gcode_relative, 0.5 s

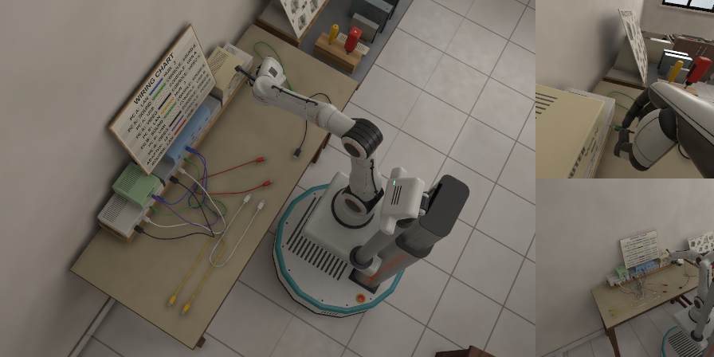R 651 -216 62, 44 -3 -90, -8 -100 0, 0, tips 25 53 154, 26 79 157, 9 64 89, -15 61 79, -31 60 72. Base. Camera 127 744 1973, 13 -31 -94, -85 -52 6

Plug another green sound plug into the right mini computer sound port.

G91 G1 X5.4 Y0.3 Z0.6 A0.0 B0.0 C0.0 S0.2
M100 (thumb) 0.0 1.7 -0.8
M100 (index) -0.1 -2.0 -0.9
